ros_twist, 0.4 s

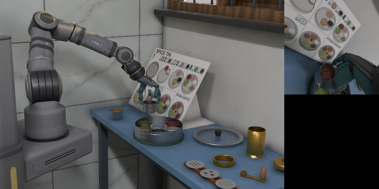R 509 -95 916, -1 1 -100, 68 -74 -1, 34, tips 13 8 104, 13 72 105, 5 38 53. Base. Camera -802 -1004 1384, 78 56 -27, 59 -81 1

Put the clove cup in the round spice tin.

twist: {linear: {x: 0.003, y: -0.063, z: -0.028}, angular: {x: 0.00, y: -0.01, z: -0.19}}
gripper: {position: 0.019}
thumb: {thumb_x: 0.000, thumb_y: 0.000, thumb_z: 0.000}
index: {index_x: 0.000, index_y: 0.000, index_z: 0.000}
middle: {middle_x: 0.000, middle_y: 0.000, middle_z: 0.000}
cmd_vel: {linear: {x: 0.000, y: 0.000}, angular: {z: 0.000}}
